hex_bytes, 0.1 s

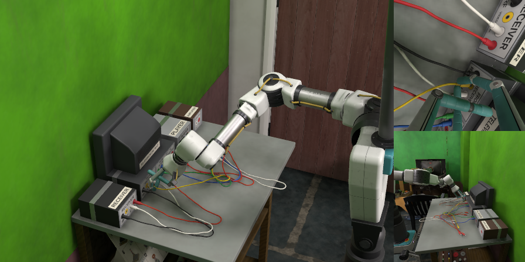R -164 1410 1720, -47 84 28, -73 -54 42, 33, tips 0 53 154, 7 -3 198, -8 0 199. Base. Camera 1454, -1 56 83, 100 1 0

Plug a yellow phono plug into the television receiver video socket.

806806802800800800E57800800800800800800800800800800800800
